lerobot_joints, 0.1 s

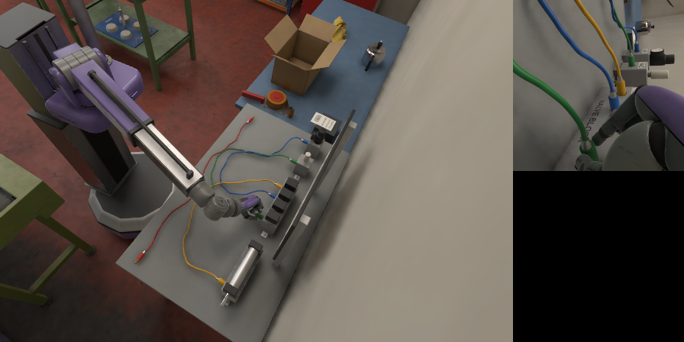R joints 19 80 247 54 -65 -138, 853 -125 58, 66 -2 -75, 4 100 0, 0, tips 22 34 121, 16 66 122, 7 33 71, -7 29 64, -17 31 56. Torso joints 701. Base. Camera 927 -569 1126, -13 50 -86, 91 40 10
{"j1.pos": 18.9, "j2.pos": 80.4, "j3.pos": 246.7, "j4.pos": 53.5, "j5.pos": -64.8, "j6.pos": -138.3, "grip.pos": 0, "thumb_x.pos": 21.7, "thumb_y.pos": 34.0, "thumb_z.pos": 121.0, "index_x.pos": 15.7, "index_y.pos": 66.0, "index_z.pos": 122.5, "middle_x.pos": 6.7, "middle_y.pos": 32.7, "middle_z.pos": 71.2, "ring_x.pos": -7.4, "ring_y.pos": 29.3, "ring_z.pos": 64.5, "little_x.pos": -17.0, "little_y.pos": 31.3, "little_z.pos": 56.2, "t1.pos": 701.2, "forward.pos": 0.0, "left.pos": 0.0, "turn_left.pos": 0.0}

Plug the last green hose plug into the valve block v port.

{"j1.pos": 18.4, "j2.pos": 80.5, "j3.pos": 239.0, "j4.pos": 51.4, "j5.pos": -63.5, "j6.pos": -133.7, "grip.pos": 4, "thumb_x.pos": 20.7, "thumb_y.pos": 30.4, "thumb_z.pos": 121.1, "index_x.pos": 15.6, "index_y.pos": 68.2, "index_z.pos": 122.5, "middle_x.pos": 6.7, "middle_y.pos": 32.7, "middle_z.pos": 73.8, "ring_x.pos": -8.0, "ring_y.pos": 29.4, "ring_z.pos": 65.9, "little_x.pos": -16.6, "little_y.pos": 31.3, "little_z.pos": 56.5, "t1.pos": 701.2, "forward.pos": -0.1, "left.pos": 0.0, "turn_left.pos": 0.0}
